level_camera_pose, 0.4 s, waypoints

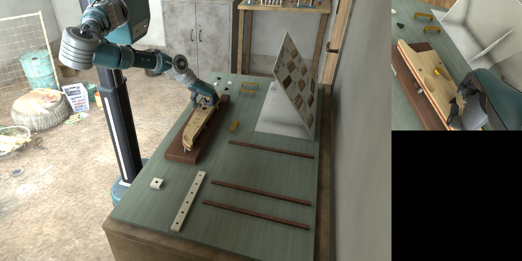R 8 623 1006, -1 100 0, 99 1 14, 12, tips 17 28 106, 17 66 108, 7 43 74, -10 40 66, -21 39 60. Base. Camera 700, -3 59 81, 100 4 0
R502656501499600500599501514012t500500500i500500500m500500500r500500500l500500500 B500500500

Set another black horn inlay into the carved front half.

R508648516499600500600501507013t500499500i500502500
